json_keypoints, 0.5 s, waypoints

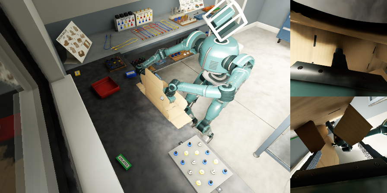R 516 -130 990, -4 100 -2, -99 -4 14, 110. L 537 29 917, 22 -25 -94, 3 -96 27, 0. Base. Camera 1010 684 1831, -31 -62 -72, -86 51 -6
{"right": {"points": [520.6, -249.5, 993.3, 580.0, -127.2, 981.5, 451.3, -132.0, 999.5]}, "left": {"points": [510.1, 59.9, 1029.4, 537.3, 19.8, 919.2, 536.7, 39.1, 913.8]}, "base": [0.0, 0.0, 0.000]}

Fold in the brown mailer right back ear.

{"right": {"points": [535.0, -233.0, 978.1, 587.3, -110.5, 970.9, 470.9, -116.0, 975.8]}, "left": {"points": [510.2, 59.1, 1013.2, 536.7, 19.6, 902.5, 536.1, 40.1, 897.1]}, "base": [-0.1, 0.0, 0.000]}
